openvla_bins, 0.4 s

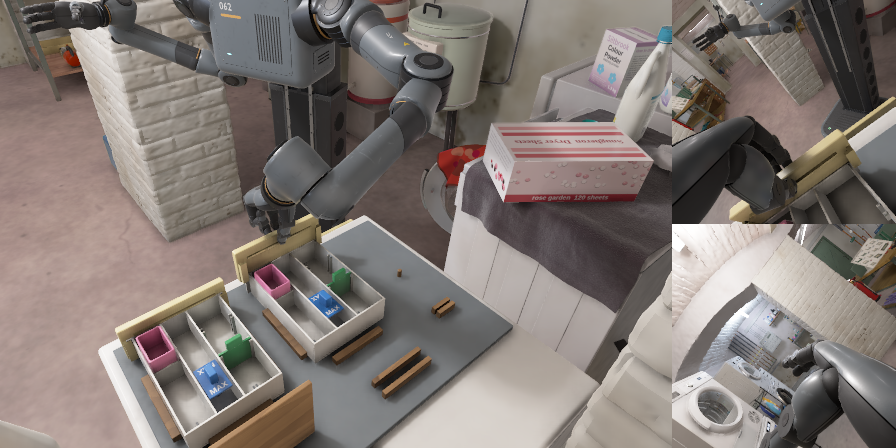R -708 -517 1156, 4 56 -83, -100 -1 -6, 96, tips 17 -13 122, 29 106 124, 6 107 125, -18 107 121. L -107 17 847, 1 78 62, 62 48 -62, 8, tips 17 -34 123, 24 -58 125, 6 -58 124, -14 -43 56. Base. Camera 646, 0 -78 -62

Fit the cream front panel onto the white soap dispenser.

128 128 128 128 128 128 255 128 128 128 128 128 128 128 128 128 128 128 128 128 142 139 128 128 128 0 128 128 128 128 128 128 128 128 128 128 128 128 128 128 128
